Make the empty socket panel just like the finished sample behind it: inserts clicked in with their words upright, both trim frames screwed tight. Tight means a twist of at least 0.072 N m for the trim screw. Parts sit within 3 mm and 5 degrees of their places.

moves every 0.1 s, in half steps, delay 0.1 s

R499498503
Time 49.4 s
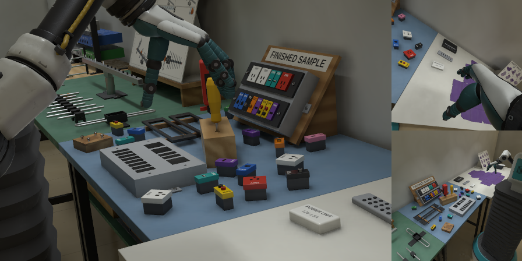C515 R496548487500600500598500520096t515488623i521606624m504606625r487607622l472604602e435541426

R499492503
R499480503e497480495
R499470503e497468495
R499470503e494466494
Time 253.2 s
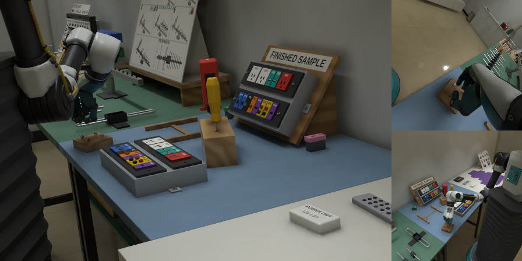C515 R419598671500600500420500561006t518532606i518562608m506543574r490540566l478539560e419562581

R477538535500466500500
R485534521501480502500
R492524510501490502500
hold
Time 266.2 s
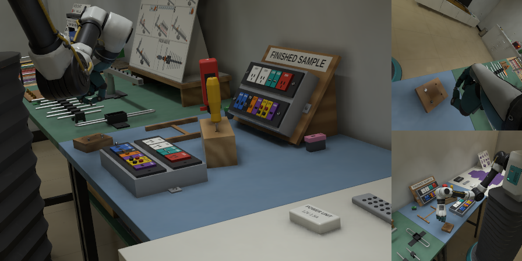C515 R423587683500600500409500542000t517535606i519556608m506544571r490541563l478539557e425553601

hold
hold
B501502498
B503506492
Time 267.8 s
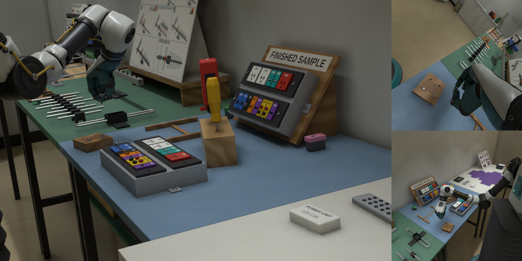C515 R432586681500600500437500578000t517535606i519556608m506544571r490541563l478539557e400553607

B529556419
B528555422
B528555422
B526552426
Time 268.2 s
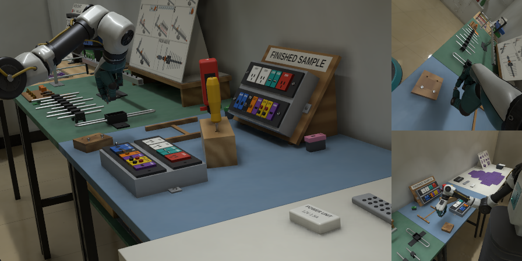C515 R437586678500600500461500592000t517535606i519556608m506544571r490541563l478539557e384553616

B524547433
B522544437
B519539444
B517535450
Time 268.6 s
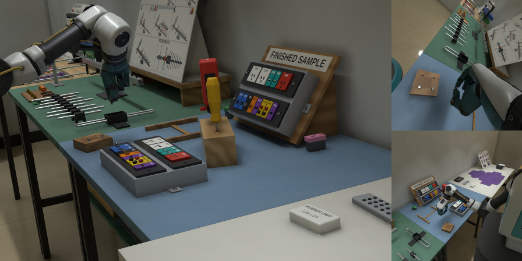C515 R440587676500600500479500598000t517535606i519556608m506544571r490541563l478539557e376553625

B513528460
B510522469
B508517477
R498496497 B505510486
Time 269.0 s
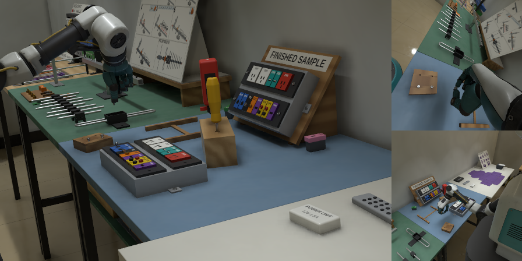C515 R441586674500600500489500599000t517535606i519556608m506544571r490541563l478539557e372553630

hold
hold
hold
hold
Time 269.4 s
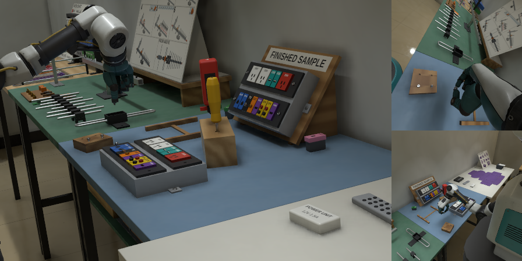C515 R441586674500600500490500599000t517535606i519556608m506544571r490541563l478539557e372553630

hold
hold
hold
hold
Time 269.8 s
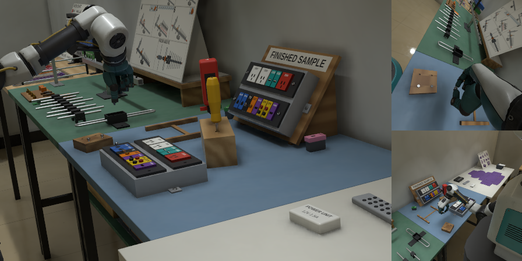C515 R441586674500600500490500599000t517535606i519556608m506544571r490541563l478539557e372553630

hold
R506500487500510500500
R517504471500524500500
R533512443500546500500
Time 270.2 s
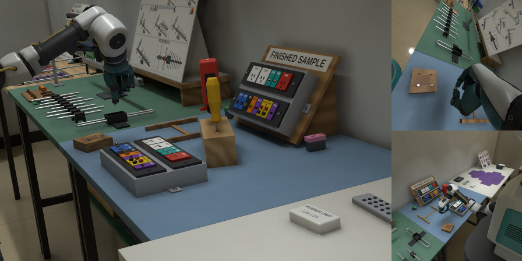C515 R442587672500600500495500600000t517535606i519556608m506544571r490541563l478539557e372553630

R547516420500564500500
R556520403499576498500
R559520401499578498500
R559526404501576497500
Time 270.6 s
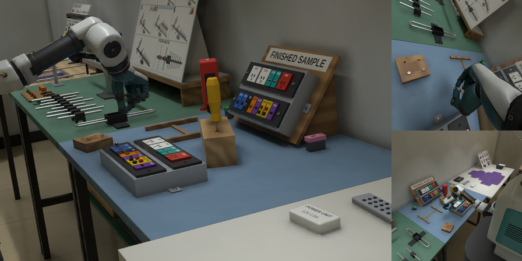C515 R454591653499600500545501589000t517535606i519556608m506544571r490541563l478539557e370555613

R556532410501572497500
R543540427499558498500
R528540453499540498500
R513526478499520498500t501501500
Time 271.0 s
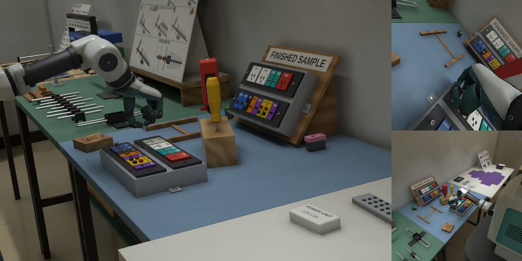C515 R463599638500600501576500565000t517535606i519556608m506544571r490541563l478539557e368554606

R503510493
hold
Rt500501500i500498499
hold
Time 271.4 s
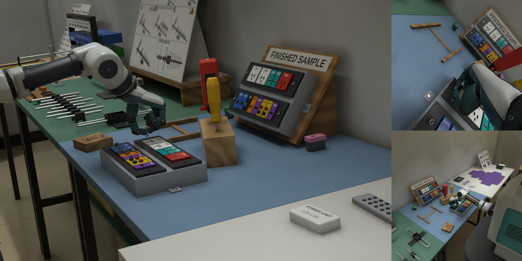C515 R464601637500600500578500562000t518535606i519556608m506544571r490541563l478539557e368554606

R499498503
R499502503
R501504502
R501504502
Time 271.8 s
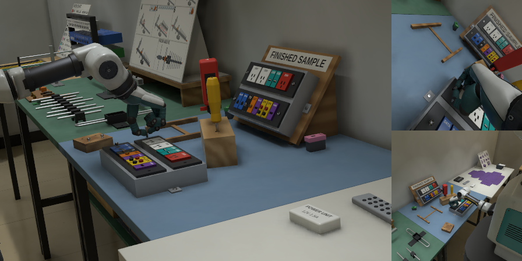C515 R464602637500600500578500562000t518535607i519555608m506544571r490541563l478539557e368554607

R499504503
R498504501
R498502501
hold
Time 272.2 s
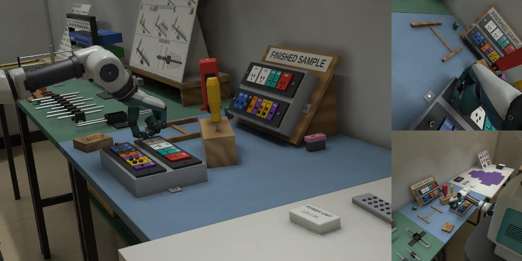C515 R464603637500600500578500562000t518535607i519555608m506544571r490541563l478539557e368555607

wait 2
R498500501
R498502501
R498502501
R497500502
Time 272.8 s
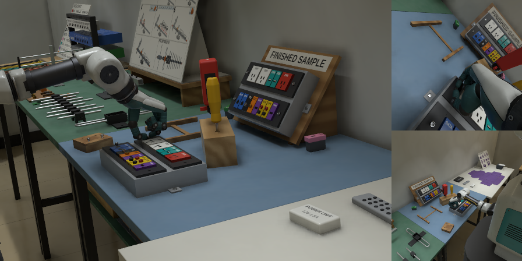C515 R464604637500600500578500562000t517534607i519555608m506544571r490541563l478539557e368555607

hold
Ri500499500
R498498501
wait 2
Ri500499500
Rt500500501i500499500
Rt500498500i500502500
Rt500495500i499505500
hold
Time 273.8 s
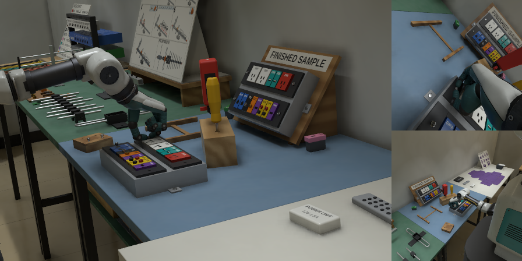C515 R464604637500600500578500562003t517532607i519557608m506544571r490541563l478539557e368555607

Rt500498500
Rt500501500
Ri500501500
R498492501
R498482501
R492470507500496500500i500502500m500500501r500500501l500500501
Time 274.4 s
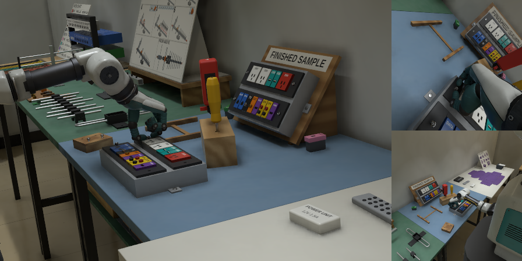C515 R464604637500600500578500562006t517531607i518561608m506544571r490541563l478539557e368555607

R481462519500488500500m500500502r500500502
R461460540500470500500l501500502
R439468565500452500500m500500502
R422480584498438501500r500499501
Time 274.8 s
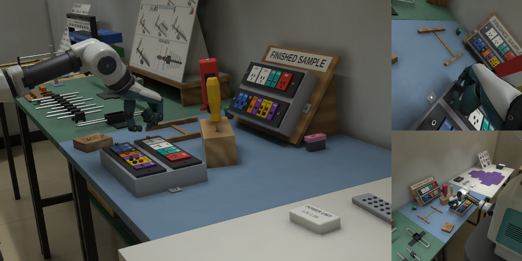C515 R459597643500600500569500573007t517531607i518562608m506544573r490541565l479539559e366556608

R413490595498430501500
R410496599501426502500
R407500598501424502500
R417514590501432502500
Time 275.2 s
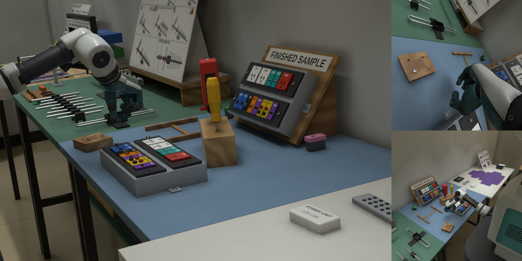C515 R442596661500600499527501596007t517531607i518563608m506544574r490540566l479539560e362558619

R432534574501446502500
R455548549501462502500
R475544524500480500500
R489530509500492500500
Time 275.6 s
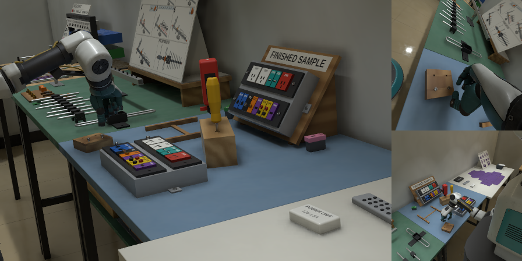C515 R430603674500600500493500600007t517531607i518563608m506544574r490540566l479539560e359559630

hold
hold
R499496503
hold
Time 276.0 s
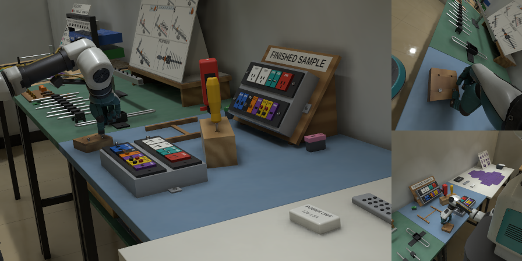C515 R430606674500600500491500600007t517531607i518563608m506544574r490540566l479539560e359559630

R499498503
R498504501
R498510501
R498514501
R498514501
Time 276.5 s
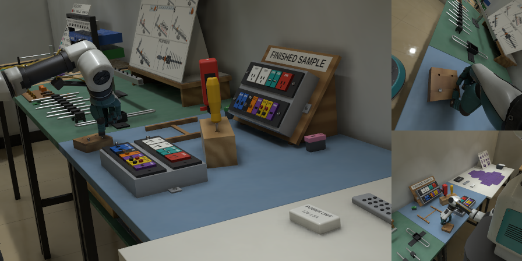C515 R430608674500600500491500600007t517531607i518563608m506544574r490540566l479539560e359559630

hold
hold
R498498501
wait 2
Rt500505499i500495500
hold
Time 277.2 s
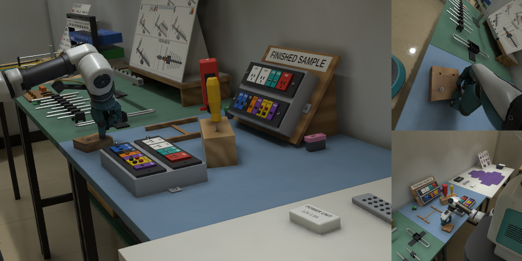C515 R430609674500600500491500600005t517532607i518561608m506544574r490540566l479539560e359559630

Rt500504500i500495500
Ri500495500
Rt500497500i500498500
R498498501t500498499i500500499m500500499l500500499
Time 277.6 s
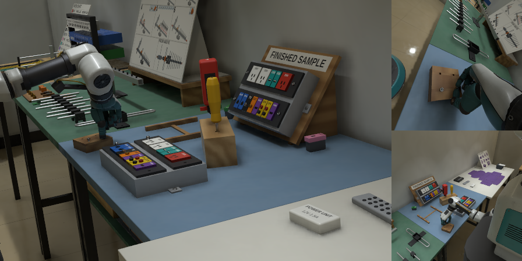C515 R430609674500600500491500600000t517535607i518556608m506544574r490540566l479539560e359559630

Rm500500498r500501499
Rt500501500i500499500r500501498l500500498
R498492501m500500498
R498486501
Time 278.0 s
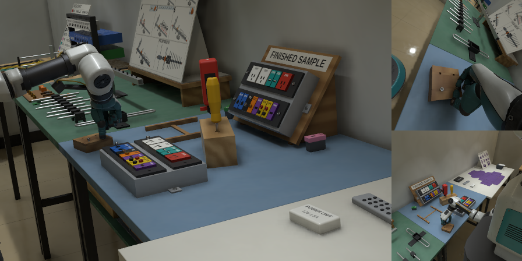C515 R430609674500600500491500600001t517534606i519556608m506544572r490541564l479539558e359559630

R498478501r500500499
R499474503t500501499
R501468497500502500500i500499499
R504458488500504500500
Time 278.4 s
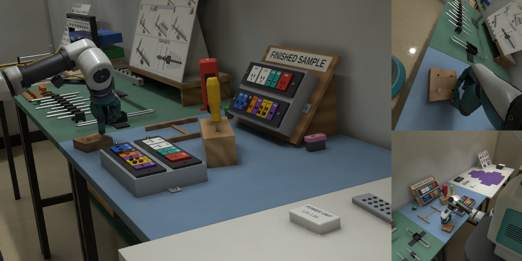C515 R430605674500600500492500600000t517534606i519556608m506544571r490541563l479539557e359559630

R514452461500510500500
R528450427500520500500i500499500
R539460395500530500500t501501500
R548476375500536500500
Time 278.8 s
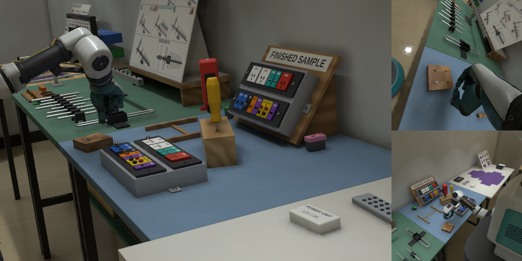C515 R435596661500600500505500600000t517535606i519556608m506544571r490541563l479539557e362558616

R550492367501538502500
R553498363500540500500
R552498366500540500500
R551496368500538500500
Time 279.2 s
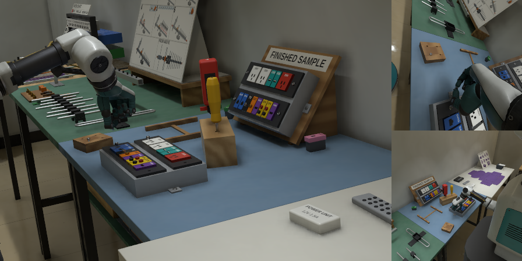C515 R445595637500600500528500596000t518535606i519556608m506544571r490541563l479539557e364553595

R550496367499538498500
R553498363499540498500
R553498363499540498500
R552498366500540500500
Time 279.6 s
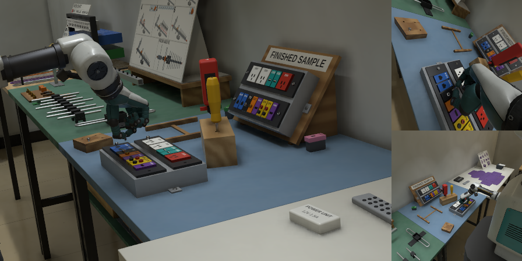C515 R456595609499600500553500585000t518535606i519556608m506544571r490541563l479539557e366542576

R551500368499538498500
R550506374499536498500
R541516394499530498500
R531526423499522498500
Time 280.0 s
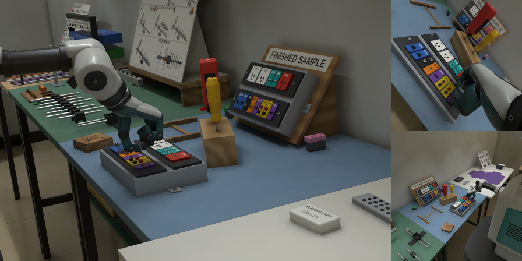C515 R466597583500600500573500568000t518535606i519556608m506544571r490541563l479539557e371533569

R516524460499512498500
R503512486497506499500
hold
hold
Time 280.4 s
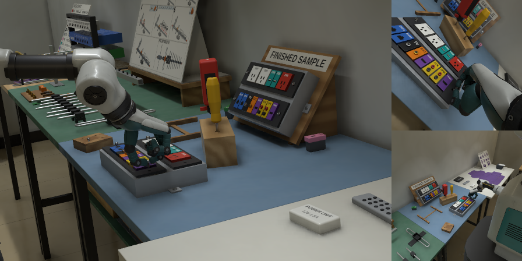C515 R470601574500600500579500562000t518535606i519556608m506544571r490541563l479539557e376532572

R498496504
hold
hold
R499500503
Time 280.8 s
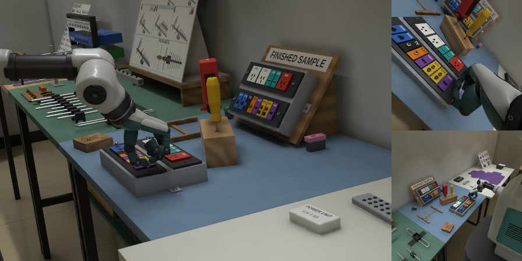C515 R470601574500600500579500562000t518535606i519556608m506544571r490541563l479539557e376532572

R500502504
R500504504
R499504503
R497504502
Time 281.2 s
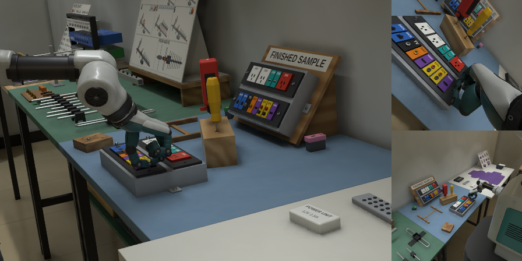C515 R470602575500600500579500562000t518535606i519556608m506544571r490541563l479539557e376533573

R497504502
hold
hold
hold
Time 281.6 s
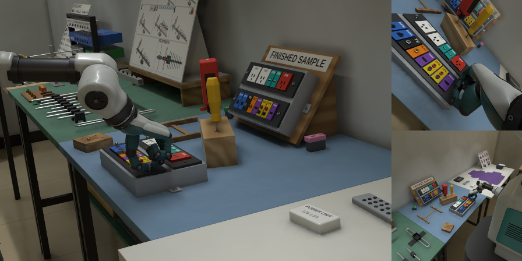C515 R470603575500600500579500562000t518535606i519556608m506544571r490541563l479539557e377533574

hold
hold
R497494502
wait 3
R497500502
R497502502
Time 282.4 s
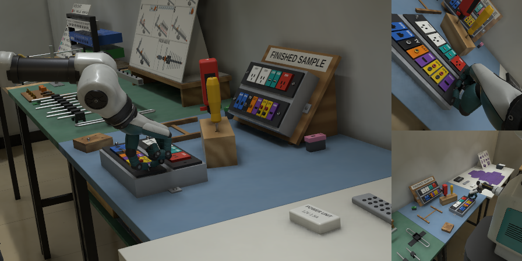C515 R470603575500600500579500562000t518535606i519556608m506544571r490541563l479539557e377533574

R498502504
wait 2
Ri500499500
Rt500501499i500501500m500500501r500500501
Rt500499500i500504500m500500502r500500502l500500501
Rt500498500i499507500l500500502
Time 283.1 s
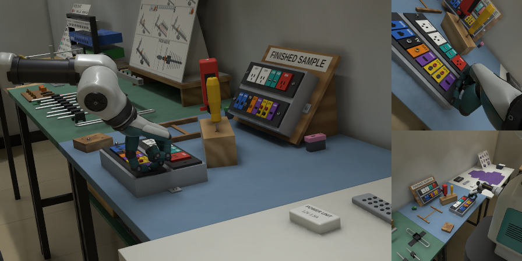C515 R470604575500600500579500562001t518534606i519556607m506544572r490541564l479539557e377534575

Rm500500502r500500502
hold
Rt500499499
R498488501
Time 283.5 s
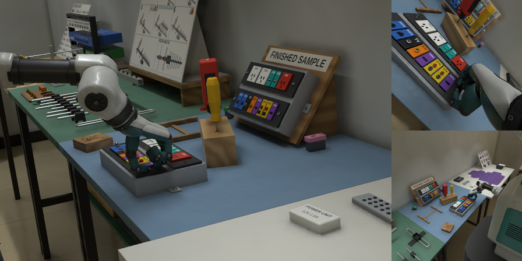C515 R470604575500600500579500562006t518532607i518562607m507544574r490540566l479539559e377534575

R495476503
R487462517500494500500
R477456540500488500500
R459462576500478500500t500501501
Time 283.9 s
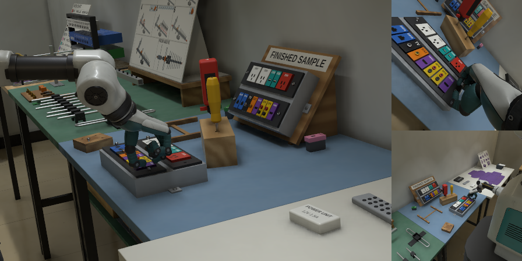C515 R469600577500600500577500564007t518531606i518562608m507544574r490541566l479539559e373532570

R443476607501468502500
R434488626501462502500
R431494633501460502500
R430496636500458500500
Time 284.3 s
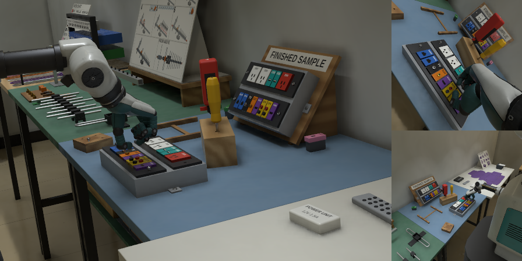C515 R458595598500600500561500579006t518532607i518562608m507544574r490541566l479539559e365537569

R430496636501458502500
R431498637501458502500
R433498636503460501500
R431498637503460501500
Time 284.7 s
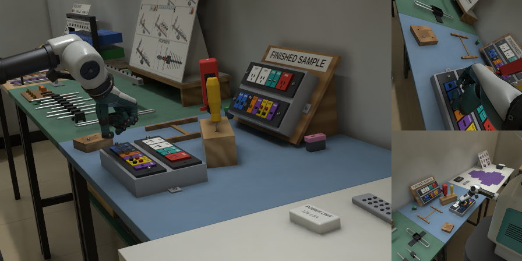C515 R444596626500600500536500593006t518532607i518562608m507544574r490541566l479539559e361549582

R431496633500460500500
R432498635500458500500
R434502631500460500500
R443522614501466502500
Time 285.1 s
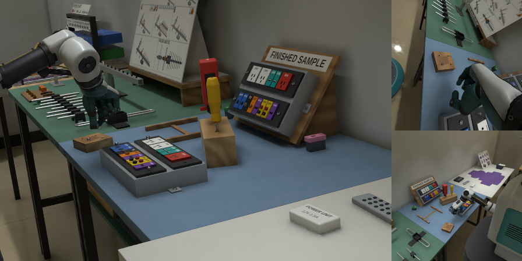C515 R430596653500600500508500600006t518532607i518562608m507544574r490541566l479539559e356560608

R453542592499472503500
R470548555498482501500
R487540524500492500500
R496522505
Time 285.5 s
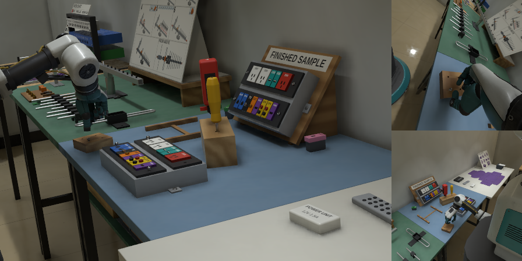C515 R422604669500600500491500600006t518532607i518562608m507544574r490541566l479539559e352561624

hold
R498498501
hold
hold
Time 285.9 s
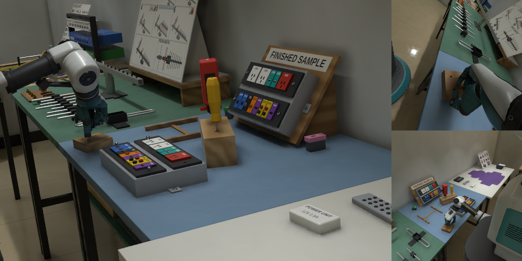C515 R422606669499600500491500600006t518532607i518562608m507544574r490541566l479539559e352562624

hold
hold
R500498500
hold
hold
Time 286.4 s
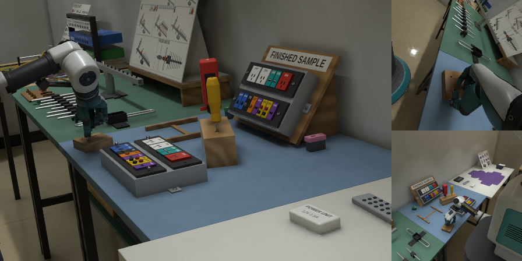C515 R422606669499600500491500600006t518532607i518562608m507544574r490541566l479539559e352562624

hold
R498504501
R498512501
R498516501
R498514501499500498500
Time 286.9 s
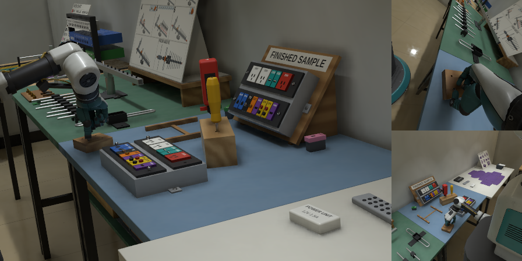C515 R422608669499600500491500600006t518532607i518562608m507544574r490541566l479539559e352562624

hold
hold
hold
R498498501t500504500i501495501
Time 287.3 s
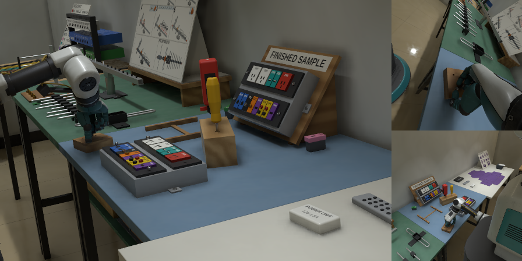C515 R422609669500600500491500600006t518532607i518562607m507544574r490541566l479539559e351562624

hold
Rt500504500i501495500
Ri500495500
Rt500498499i500499499
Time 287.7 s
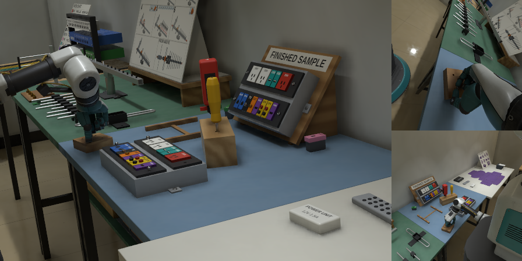C515 R422609669500600500491500600000t518536607i519557608m507544574r490541566l479539559e351562624

Rm500500499r500500499l500500499
Rt500500499i500499499m500500498r500500498
Ri500498500l500500498
Rm500500498r500500498
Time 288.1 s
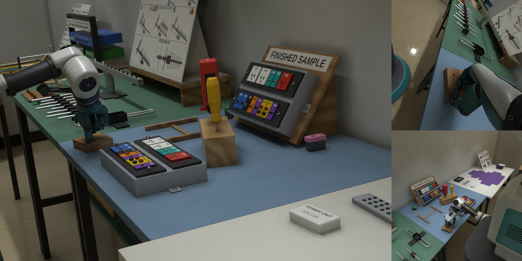C515 R422610669500600500491500600001t518534606i519556607m507544573r490541565l478539559e351562624

R498490501
R498482501
R498476501t500501499
R500472500
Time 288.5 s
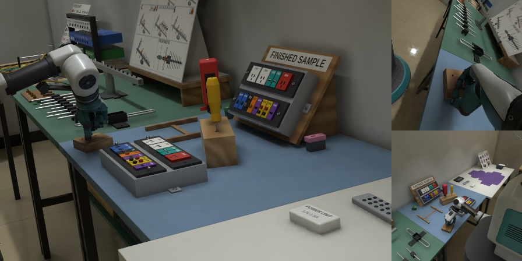C515 R422607668500600500491500600001t518534606i519555608m507544571r490540563l478539557e351562624

R504464495500504500500
R515452482500510500500t500501500
R537450452500524500500
R558454423500540500500i500498499
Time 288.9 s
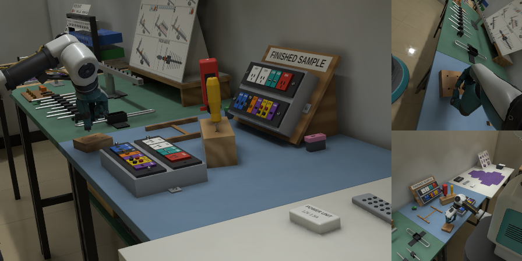C515 R425599664500600500499500600000t518534606i519556608m507544571r490540563l478539557e354561618

R574470399500552500500
R584486388500558500500
R588498383500558500500
R588498383500560500500
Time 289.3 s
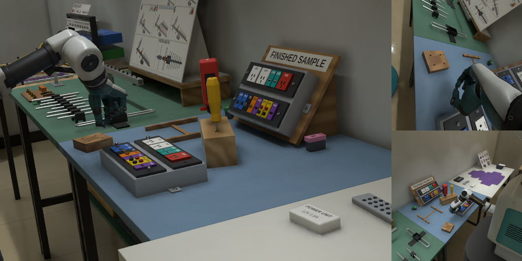C515 R442595642499600500536500593000t518534606i519555608m507544571r490540563l478539557e360555596

R587496384499560498500
R588496386499560498500
R590496382499560498500
R588498383499560498500
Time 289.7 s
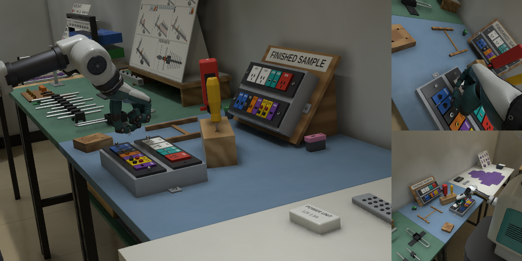C515 R460595618499600500571501570000t518534606i519555608m507544571r490540563l478539557e367547584

R588498383498560497500
R587500384498558497500
R588504386499558498500
R578512397497554499500
